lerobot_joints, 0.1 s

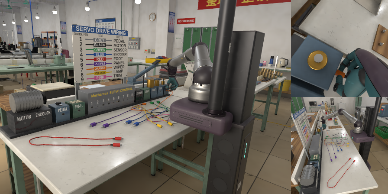R joints 57 69 39 49 128 -60 -105, 573 -458 42, 15 36 -92, -5 -93 -38, 1, tips 17 35 106, 18 57 108, 6 45 63, -10 43 56, -22 42 51. Torso joints 648. Base. Camera -345 893 403, 63 -73 -25, -75 -66 4
{"j1.pos": 57.0, "j2.pos": 69.5, "j3.pos": 38.8, "j4.pos": 49.1, "j5.pos": 128.5, "j6.pos": -60.3, "j7.pos": -104.8, "grip.pos": 1, "thumb_x.pos": 16.6, "thumb_y.pos": 35.0, "thumb_z.pos": 105.6, "index_x.pos": 18.5, "index_y.pos": 56.6, "index_z.pos": 108.0, "middle_x.pos": 6.3, "middle_y.pos": 44.8, "middle_z.pos": 62.8, "ring_x.pos": -10.5, "ring_y.pos": 42.8, "ring_z.pos": 55.8, "little_x.pos": -22.0, "little_y.pos": 41.8, "little_z.pos": 50.8, "t1.pos": 648.3, "forward.pos": 0.0, "left.pos": 0.0, "turn_left.pos": 0.0}

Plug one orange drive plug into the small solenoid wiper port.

{"j1.pos": 55.2, "j2.pos": 70.3, "j3.pos": 38.6, "j4.pos": 46.8, "j5.pos": 128.5, "j6.pos": -61.5, "j7.pos": -103.8, "grip.pos": 0, "thumb_x.pos": 21.4, "thumb_y.pos": 55.7, "thumb_z.pos": 92.8, "index_x.pos": 23.6, "index_y.pos": 35.5, "index_z.pos": 93.4, "middle_x.pos": 6.3, "middle_y.pos": 44.5, "middle_z.pos": 63.5, "ring_x.pos": -10.7, "ring_y.pos": 43.1, "ring_z.pos": 55.7, "little_x.pos": -21.5, "little_y.pos": 41.8, "little_z.pos": 50.8, "t1.pos": 648.3, "forward.pos": 0.0, "left.pos": 0.0, "turn_left.pos": 0.0}
